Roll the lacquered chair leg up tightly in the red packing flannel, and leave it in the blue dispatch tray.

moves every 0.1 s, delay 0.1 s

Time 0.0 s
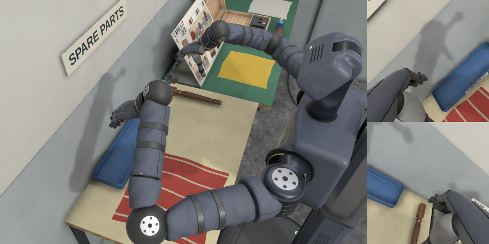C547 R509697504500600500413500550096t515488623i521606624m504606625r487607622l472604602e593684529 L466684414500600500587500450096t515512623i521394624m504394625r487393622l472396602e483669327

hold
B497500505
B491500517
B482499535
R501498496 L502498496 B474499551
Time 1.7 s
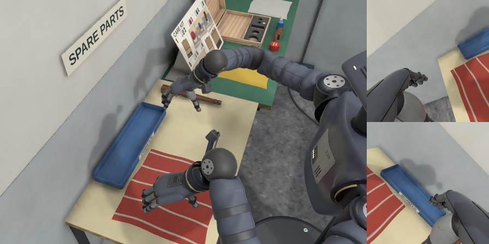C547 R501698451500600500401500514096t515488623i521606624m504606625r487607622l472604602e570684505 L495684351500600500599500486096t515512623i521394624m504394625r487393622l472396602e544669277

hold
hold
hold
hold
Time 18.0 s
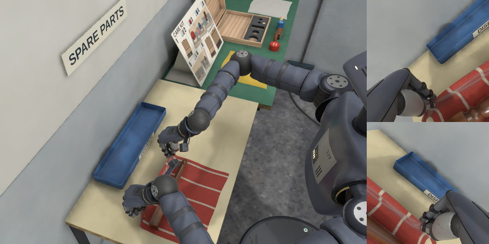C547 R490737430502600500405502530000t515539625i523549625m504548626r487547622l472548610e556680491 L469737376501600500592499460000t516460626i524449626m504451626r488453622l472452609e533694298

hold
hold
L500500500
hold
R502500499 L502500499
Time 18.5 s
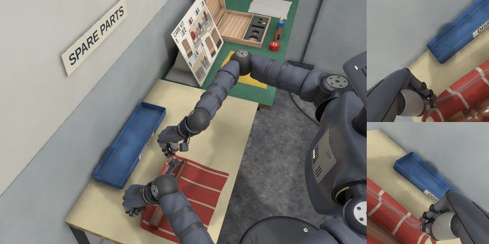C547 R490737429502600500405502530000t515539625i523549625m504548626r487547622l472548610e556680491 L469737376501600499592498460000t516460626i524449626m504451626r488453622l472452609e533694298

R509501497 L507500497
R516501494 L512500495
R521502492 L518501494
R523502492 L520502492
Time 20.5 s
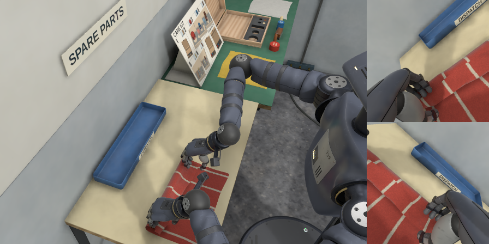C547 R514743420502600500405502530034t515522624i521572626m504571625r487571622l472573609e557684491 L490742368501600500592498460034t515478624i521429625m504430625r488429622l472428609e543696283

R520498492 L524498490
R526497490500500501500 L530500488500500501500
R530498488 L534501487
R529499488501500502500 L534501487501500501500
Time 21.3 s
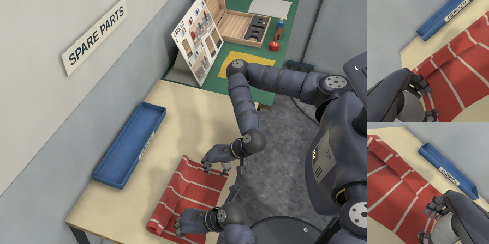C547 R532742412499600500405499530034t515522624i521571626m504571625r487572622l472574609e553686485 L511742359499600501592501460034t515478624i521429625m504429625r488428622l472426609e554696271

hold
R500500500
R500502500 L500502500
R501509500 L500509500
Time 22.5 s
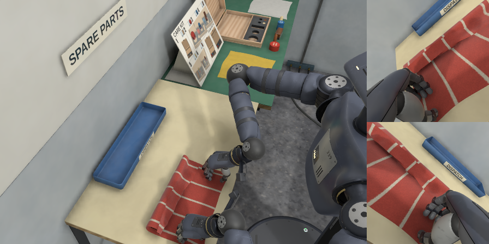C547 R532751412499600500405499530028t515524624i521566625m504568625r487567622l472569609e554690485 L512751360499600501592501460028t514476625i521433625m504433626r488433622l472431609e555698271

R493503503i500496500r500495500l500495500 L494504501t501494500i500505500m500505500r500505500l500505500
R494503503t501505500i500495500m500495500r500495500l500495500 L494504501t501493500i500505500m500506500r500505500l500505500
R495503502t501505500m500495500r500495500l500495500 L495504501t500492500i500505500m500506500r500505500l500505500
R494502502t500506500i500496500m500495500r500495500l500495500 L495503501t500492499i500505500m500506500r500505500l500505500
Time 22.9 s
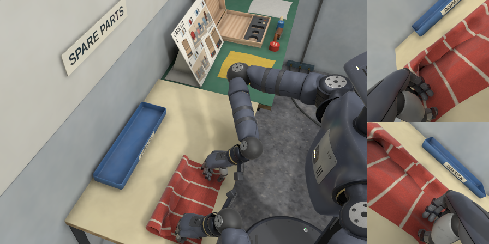C547 R530751413499600500404499530021t515527625i521561625m504563625r487561622l472563609e554690485 L510751360499600501592501460019t515473625i521439626m504440626r488438622l472437609e554699272

R494502503t500506500i500495500m500495500r500495500l500495500 L494503501t500491499i500506500m500506500r500505500l500505500
R494501503t500506500i500495500m500495500r500495500l500495500 L494502502t501492499i500506500m500506500r500506500l500505500
R496501502t500506500i500495500m500495500r500495500l500495500 L495501501i500506500m500506500r500506500l500505500
R497500502t500506500i500495500m500495500r500495500l501495500 Lt500494500i500506500m500506500r500506500l500505500
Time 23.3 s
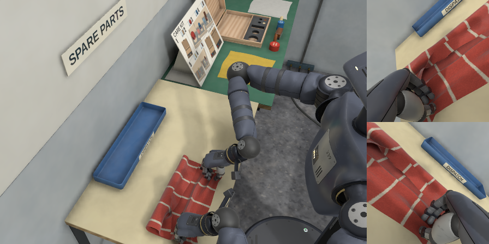C547 R528751414499600500405499530009t515533625i521556625m504556625r487555622l472557609e554689486 L508751361500600501592501460003t515465625i521446626m504448626r488445622l472443609e553699273

Rt500506500i500495500m500495500r500495500l501495500 L499500500t500495500i500506499m500505500r500506500l501505500
Rt500506499i500495499m500495500r500495500l500495500 Lt500495500r500505500l501505500
R500500500t500506500i500494499m500495500r500495500l500496500 Lt500493500l500504500
Rt500507500m500495500 Lt500495499m500502499l500503500
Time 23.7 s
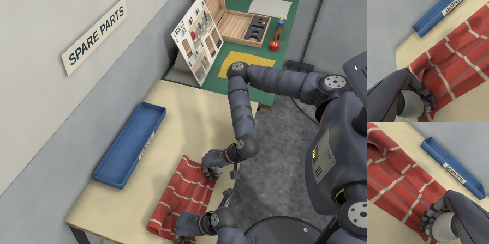C547 R528751414499600500405499530000t515538625i521551626m504551626r487549622l472551609e554689486 L508751361499600501592501460000t515462625i521450626m504452626r488452622l473449609e553699273

R499498500 L499499500t501489496i499506498m500503498
R497493501t501508497m500497498 L496494501t502484493i499510496m501505497
R493487503t501514495i498492497m501495497 L493487502t502482493i499510496
R491482504t502519493i498489496m501494497 L492482503
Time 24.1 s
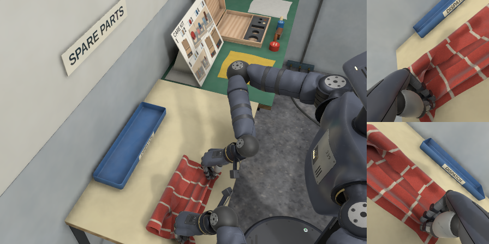C547 R527749414499600500405499530000t515539626i522551626m503549626r487546622l472549609e554688486 L506749361499600501592501460000t515458624i522451625m504453625r488453622l472451609e553699273

R490479504 L491480504m500504498
R489480504t502519493 L488479505
R487481504 L487480505
R486481505 L486482505t501502501i499499500m500496500r500496500l500496500
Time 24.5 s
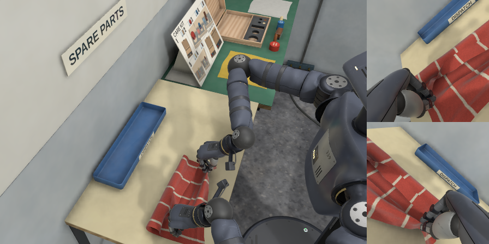C547 R523741416499600500405499530000t515539626i521550625m504548626r487546622l472549609e555683488 L502741363499600501592501460000t514456624i522451625m504453625r488453622l472451609e550696275

R486482505 L486483505
R488485505 L488484505t501496499i498502499m500498499
R490488503 L491488504t501493498i499505498m500501499e493492505
R495493502 L495494502t501497499i499503499m500501500
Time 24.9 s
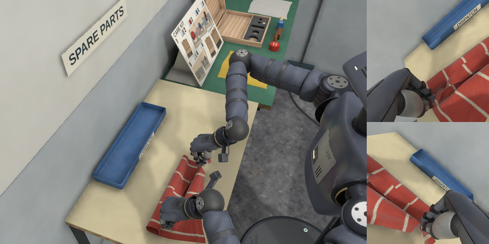C547 R517734418499600500405499530000t515539625i521550625m504548626r487546622l472549609e556678490 L497734365499600501592501460000t514457624i521449626m504450625r488449622l472447609e546693278

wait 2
Lt501498499i500503499
Lt501498499
Li500502499m500500499
R502503499 L502500499t501502500i500498500m500496500r499497500l499496501
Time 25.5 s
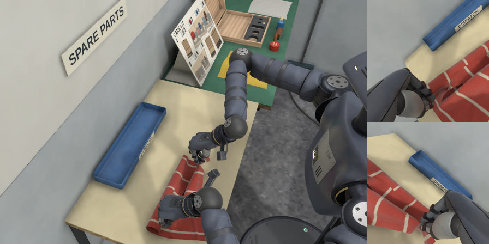C547 R516733419499600500405499530000t515539625i521550625m504548626r487546622l472549609e556677490 L496733365499600501592501460000t514457624i521449626m504450625r488449622l472447609e545692279

R505506498 L504501499t501512501i501488502m500488501r499490500l499489501
R508510497 L506503498t500520501i500482500m500483502r500486500l500485500
R510512496 L507504497t500518500i500483499m500483500r500483500l501484499
R511513496 L509505497l501490499
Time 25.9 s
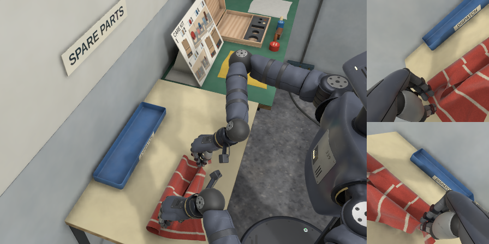C547 R519736418499600500405499530000t515539625i521550625m504548626r487546622l472549609e555679490 L498734365499600501592501460020t514471625i522436627m504437626r487438622l472435610e546692278

R511513496 L511506496t501504500l500494500
R510513496 L513507495i499499500
R510513496 L515507495
R509513497 L514507495
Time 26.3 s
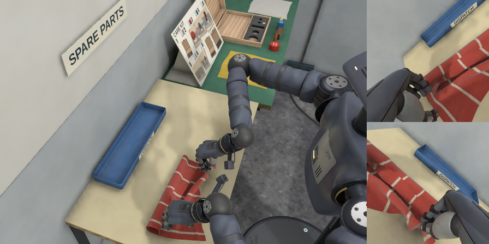C547 R523741416499600500405499530000t515539625i521550625m504548626r487546622l472549609e555682489 L502736363499600501592501460034t515478625i521428625m504429625r487429622l472427610e548693275

R508513498 L513507495
R507512498 L511506497
R506512498 L509505497
R506511498 L507504497
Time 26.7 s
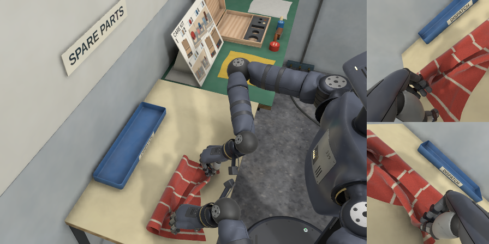C547 R526747415499600500405499530000t515539625i521550625m504548626r487546622l472549609e554686487 L508739361499600501592501460034t515478625i521429625m504429625r487429622l472426610e552694272

R505509498 L505503498
R503506499
L501500500
hold
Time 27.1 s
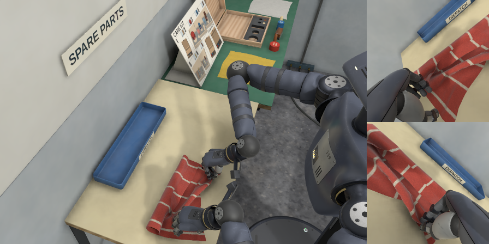C547 R528750414499600500405499530000t515539625i521550625m504548626r487546622l472549609e554688486 L509740360499600501592501460034t515478625i521429625m504429625r487429622l472426610e553694271

hold
L500505504
L500511508
R500500500 L501517513
L501519514
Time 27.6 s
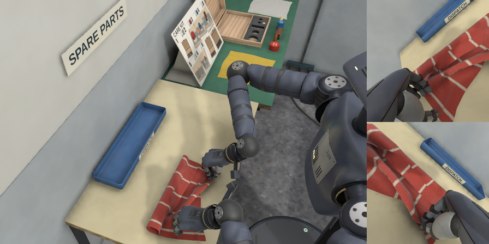C547 R528750414499600500405499530000t515539625i521550625m504548626r487546622l472549609e554688486 L509742362499600501592501460034t515478625i521429625m504429625r487429622l472426610e552696273

L500518511
L500515505
L500511502
L500509500t500495500i500504500m500505500r500505500l500504500e500501501
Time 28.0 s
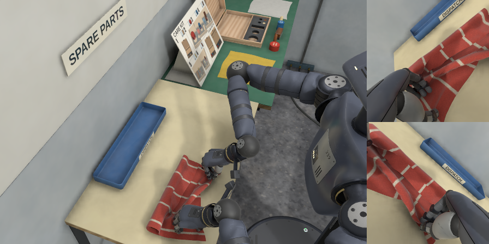C547 R528750414499600500405499530000t515539625i521550625m504548626r487546622l472549609e554688486 L510750366499600501592501460034t515478625i521429625m504429625r487429622l472426610e550701276

L498505501t500494500i500505500r500506500l500505500
L497504501i500505500m500505500r500506500l501505500
L495504501t500494500i500505500m500505500r500506500l501506500
L495504501t501493500i500505500m500505500r500506500l500506500
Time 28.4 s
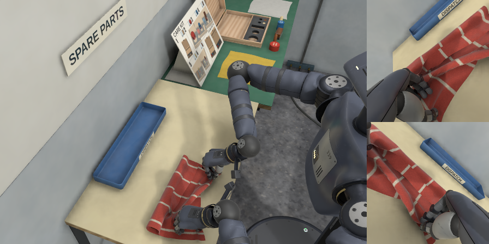C547 R528750414499600500405499530000t515539625i521550625m504548626r487546622l472549609e554688486 L509751367499600501592501460027t514476625i521433625m504434625r487434622l472431610e550701277

L495504501i500505500m500505500r500506500l500506500
L495504501t501492499i500505500m500506500r500506499l500506500
L495504501t500492499i500505500m500506500r500506499l500506500
L495503501i500505500m500506500r500506500l500506500
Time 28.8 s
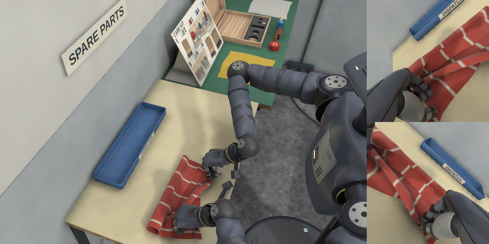C547 R528750414499600500405499530000t515539625i521550625m504548626r487546622l472549609e554688486 L507751367500600500592501460017t515471625i521439626m504440626r487441622l472438610e549701278

L496502501t500494500i500506500m500506500r500505500l500506500
L496501501t500495500i500506500m500506500r500505500l500506500
L497501500t500495500i500506500m500506500r500506500l500506499
Lt500494500i500506499m500506500l500505499
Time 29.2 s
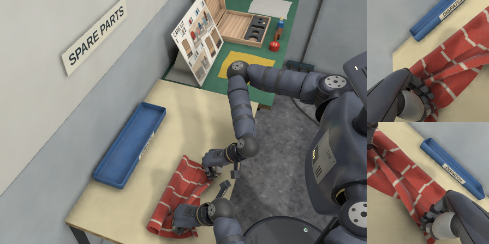C547 R528750414499600500405499530000t515539625i521550625m504548626r487546622l472549609e554688486 L506751368499600501592501460002t515464625i521446626m504448626r487448622l472446610e548701279

L500500499t500494500i500506499
Lt500493500
Lt500492499
Li500501500
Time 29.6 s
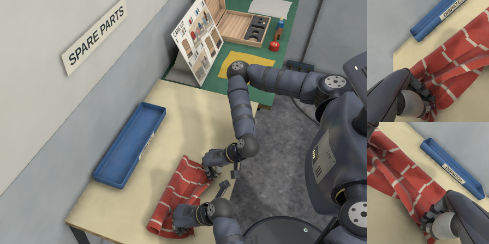C547 R528750414499600500405499530000t515539625i521550625m504548626r487546622l472549609e554688486 L505751368499600501592501460000t515461626i521452625m504452626r487453622l472451609e548701279

L501498498t501490496i500503499m501504498
L502495495t502485494i499506498m501505497
L503495490t502482493i499509497m501506497
L504498487
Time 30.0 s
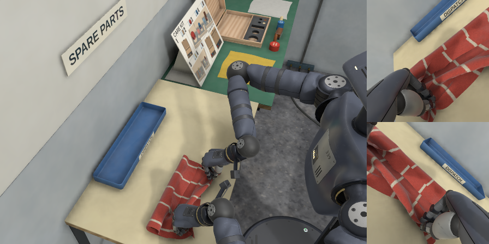C547 R528750414499600500405499530000t515539625i521550625m504548626r487546622l472549609e554688486 L506750367499600501592501460000t515459625i521451625m504452627r487453622l472451609e549700278

L505500487m500505497
R500499500 L503499488
R497494501 L499494494
R494488502 L495489500
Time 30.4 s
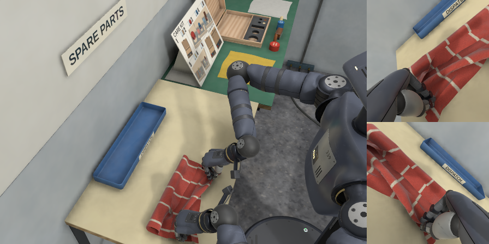C547 R528750414499600500405499530000t515539625i521550625m504548626r487546622l472549609e554688486 L507749361499600501592501460000t514458625i521452625m504453626r487453622l472451609e553699273

R491484504 L491485503
R489482504 L489483504
R488481504 L488481505
R488481504 L488482505t501499500i500498501m500496500r500496500l501496500
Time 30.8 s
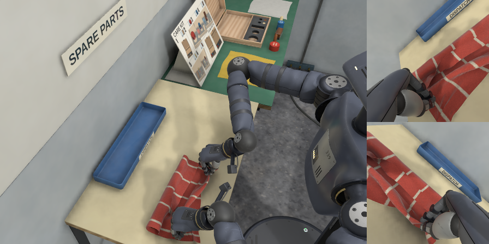C547 R524744415499600500405499530000t515539625i521550625m504548626r487546622l472549609e555684488 L504743362499600501592501460000t514458625i521452625m504453625r487453622l472451609e551696274

R487482505 L487483505e490491507
R487483505 L487484505t501499499i500497500e491491506
R487485505 L488485504t501498499i500499500
R490487504 L490488503t501497499
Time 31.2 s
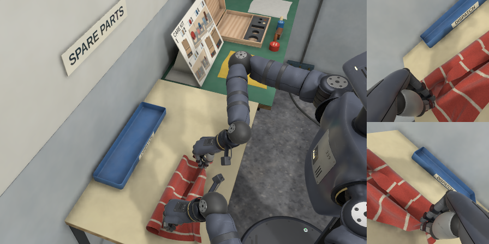C547 R519736417499600500405499530000t515539625i521550625m504548626r487546622l472549609e555679490 L499736364499600501592501460000t514459625i521450626m504450625r487449622l473447609e547693277

R495493502 L495493502t501496499i500499500m500501500
R498497501 L498497501
hold
R500500500
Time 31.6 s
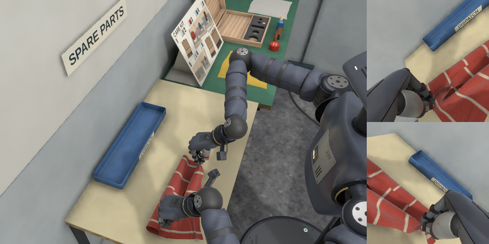C547 R516733419499600500405499530000t515539625i521550625m504548626r487546622l472549609e556677490 L496733365499600501592501460000t513460625i521451625m503450626r487449622l473447609e545692279

Lt501497499
hold
R502503499 L502501499t501500499i501492502m500497500r500497500l499497501
R505506498 L503502499t501509500i501487502m500488500r500489501l499492501
R508509497 L505503498t501517499i501480501m501484500r500485500l499483501
R510511497 L507504497t501517500i500481500m501482500r501483500l500484500
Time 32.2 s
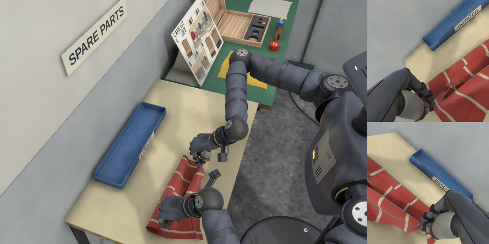C547 R517734418499600500405499530000t515539625i521550625m504548626r487546622l472549609e556678490 L497733365499600501592501460005t514464625i521445627m503443625r487442622l472442610e545692278

R511513496 L510505497i500486498r501489499
R512514496 L512505497i500493499m500494500l501494499
R511513496 L513506495t500501500r500498500
R509513496 L514508494i499500500
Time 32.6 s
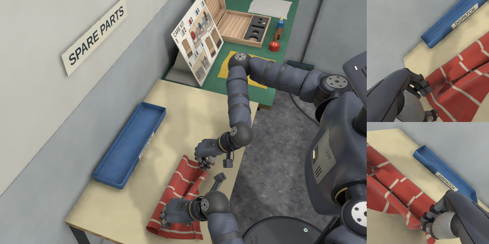C547 R522740416499600500405499530000t515539625i521550625m504548626r487546622l472549609e555681489 L501735363499600501592501460034t515478624i522428626m504429625r488429621l472427609e548693276

R509513497 L514508495
R508512497 L513507496
R507512498 L511505497
R506512498 L509504497
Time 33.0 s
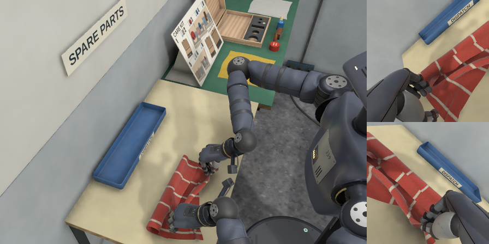C547 R526745415499600500405499530000t515539625i521550625m504548626r487546622l472549609e554685488 L507739361499600501592501460034t515478624i521428626m504429625r488428622l473426609e551694273

R506511498 L507504497
R505510498 L505503498
R503507499 L503502499
hold
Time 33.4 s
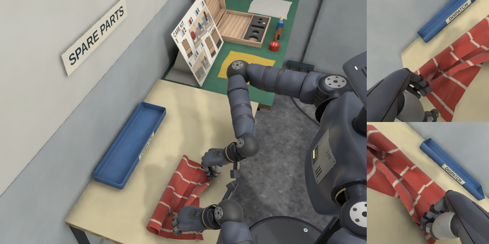C547 R528750414499600500405499530000t515539625i521550625m504548626r487546622l472549609e554688486 L509740360499600501592501460034t515478624i521428626m504429625r488428622l473426609e553694271

R500500500 L501500500
hold
L500500500
L498504503
L497509508
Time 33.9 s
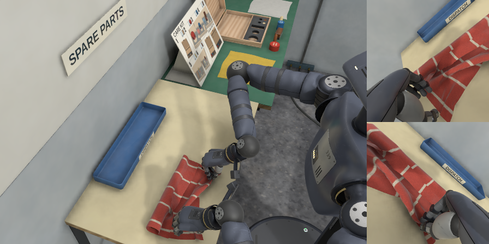C547 R528750414499600500405499530000t515539625i521550625m504548626r487546622l472549609e554688486 L509740360499600501592501460034t515478624i521428626m504429625r488428622l473426609e553695271

L495514512
L494518515e490510514
L495518513e492509512
L496515508e495506508
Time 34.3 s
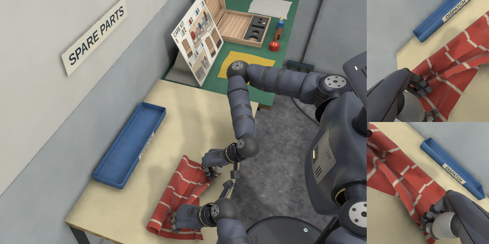C547 R528750414499600500405499530000t515539625i521550625m504548626r487546622l472549609e554688486 L507747366500600501592501460034t515478624i521428626m504429625r488428622l473426609e550698276

L498512503
L500510501t500498500i500504500m500502500r500502500l500502500
L500507501t500495500i500507500m500505500r500505500l500505500
L498504501m500505500r500505500
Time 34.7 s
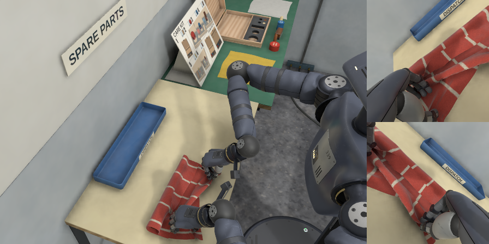C547 R528750414499600500405499530000t515539625i521550625m504548626r487546622l472549609e554688486 L506751367499600501592501460033t514478624i521430626m504430625r488429622l473427609e549700278

L497504501t501495500i500507500m500505500r500505500l500505500
L496504501t501494500i500507500m500505500r500505500l500505500
L496504500i500507500m500505500r500505500l500505500
R500500500 L496504500t501494500i500507500m500506500r500505500l500505500
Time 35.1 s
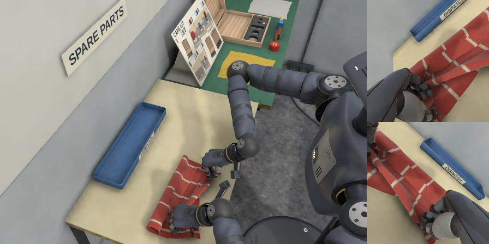C547 R528750414499600500405499530000t515539625i521550625m504548626r487546622l472549609e554688486 L505751368499600501592501460021t515474625i521439626m504436626r488436622l472434609e548701279

L496503500t500494500i500508500m500506500r500505500l500505500
L496503501t500494500i500508500m500506500r500505500l500505500
L496502501t500494500i500508499m500506500r500505500l500505500
L496502501t500493500i500507498m500506500r500506500l500505500
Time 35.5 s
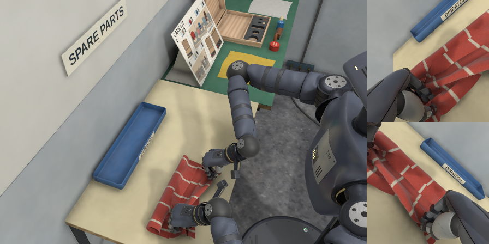C547 R528750414499600500405499530000t515539625i521550625m504548626r487546622l472549609e554688486 L503751368499600501592501460008t515469625i521447626m504444626r488442622l472440609e548701279

L496501500t500492499m500506499r500506500l500505500
L498501500t500491499m500506499r500506500l500505500
Lt500491499m500505500r500506500l500505500
Lr500505500l500505500
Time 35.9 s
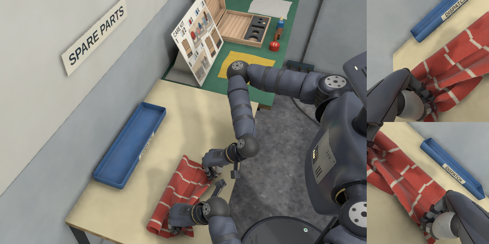C547 R528750414499600500405499530000t515539625i521550625m504548626r487546622l472549609e554688486 L502751369499600501592501460000t515465626i521451625m504451625r488449622l472446609e547701280

Lt501491498i500503499m500501499
Lt501485495i499507497m500504497
L501499497t502480493i499511496m500505497l501501500
L504495494
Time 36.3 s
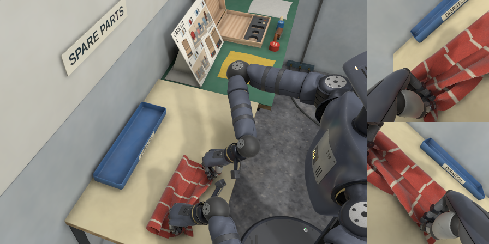C547 R528750414499600500405499530000t515539625i521550625m504548626r487546622l472549609e554688486 L502751369499600501592501460000t515463626i521450626m504451626r488453622l472450609e547701280

L507494491
L509497488
L510500485
L509500486
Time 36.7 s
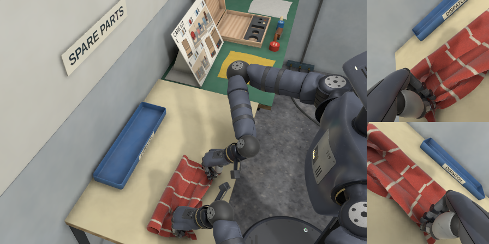C547 R528750414499600500405499530000t515539625i521550625m504548626r487546622l472549609e554688486 L505749364499600501592501460000t515462625i523450626m503451626r488453622l473451609e550699276

R498496501 L504496491
R495490502 L498491498
R492485503 L492485503
R490482504 L489483504
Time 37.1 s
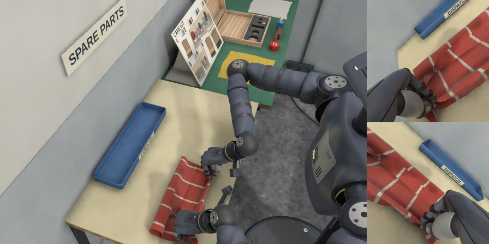C547 R527747415499600500405499530000t515539625i521550625m504548626r487546622l472549609e554687487 L506747361499600501592501460000t515462625i523450626m503451626r488453622l473451609e552698273

R488481504 L488482504
R487481505 L488482504
R487482505 L487482505
R487482505 L487483505
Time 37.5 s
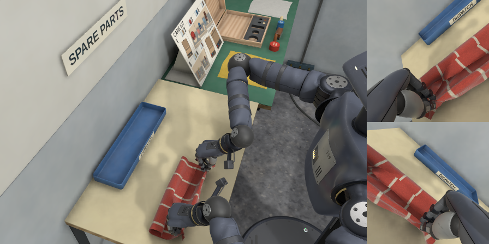C547 R521739417499600500405499530000t515539625i521550625m504548626r487546622l472549609e555682489 L501739363499600501592501460000t515462625i523450626m503451626r488453622l473451609e549695275

R487484504 L488485505
R489487504 L489487504e492491506
R493491503 L493491503
hold
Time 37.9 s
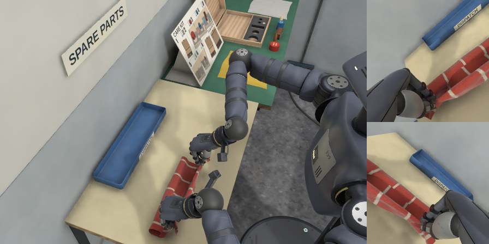C547 R516733418499600500405499530000t515539625i521550625m504548626r487546622l472549609e556678490 L496733365499600500592501460000t515462625i523450626m503451626r488453622l473451609e546692278

hold
hold
hold
hold
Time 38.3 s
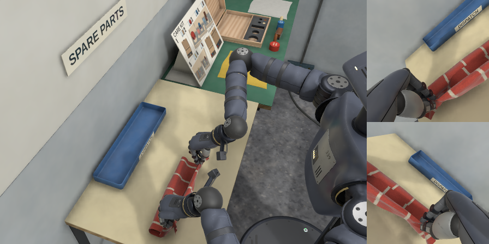C547 R516733419499600500405499530000t515539625i521550625m504548626r487546622l472549609e556677490 L496733365499600501592501460000t515462625i523450626m503451626r488453622l473451609e545691279

R493500502 L493500502
R484500505 L486500504
R475500508 L478500507
R470501510 L473501509
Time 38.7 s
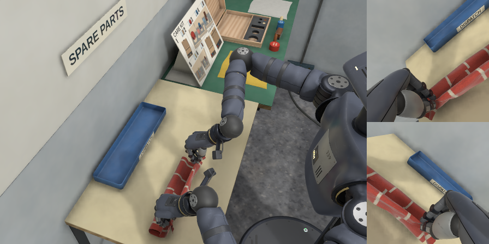C547 R512733420499600500405499530000t515539625i521550625m504548626r487546622l472549609e556677491 L492733366499600501592501460000t515462625i523450626m503451626r488453622l473451609e544692280

R469503510 L471504509
R470506510 L473506509
R473509509 L475508508
R475511508 L476510507
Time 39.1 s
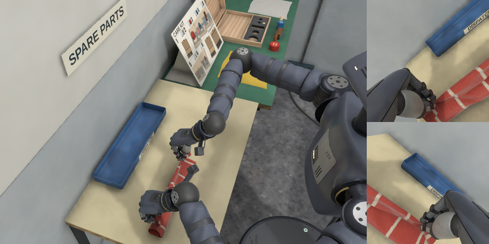C547 R499734424500600500405500530000t515539625i521550625m504548626r487546622l472549609e556677491 L480735371500600500592500460000t515462625i523450626m503451626r488453622l473451609e539693287

R476513507 L478512507
R478514507 L480513506
R482515506 L485515505
R488516504 L490516503
